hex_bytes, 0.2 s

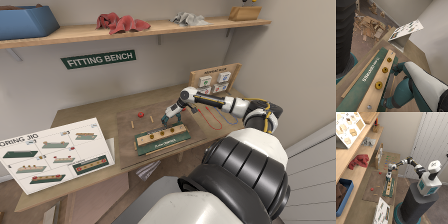R 25 570 448, 0 100 0, -96 0 -29, 76, tips 15 1 124, 24 92 125, 6 93 125, -10 40 66, -22 38 60. Base. Head -42 46. Camera 699, 0 72 69, 100 0 0

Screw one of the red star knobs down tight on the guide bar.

71A7497D07F77FF99D4898008008007FF7D0802800807800800800800800800800800800800800800
